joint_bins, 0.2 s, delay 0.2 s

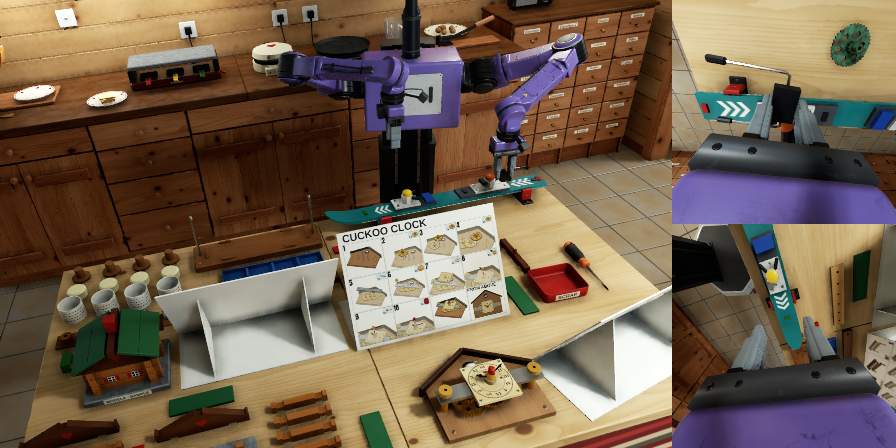R joints 124 34 79 103 83 112 -69, 428 -87 309, 0 0 -100, 99 15 0, 52. L joints 145 63 31 128 -51 -86 -96, 384 268 152, 0 1 -100, 15 -99 -1, 33. Torso joints 734. Base. Camera 1975 -180 1078, -82 -5 -57, -2 100 -6

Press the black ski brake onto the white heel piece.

128 127 128 127 128 128 128 142 110 104 139 132 114 150 156 0 128 128 128 128
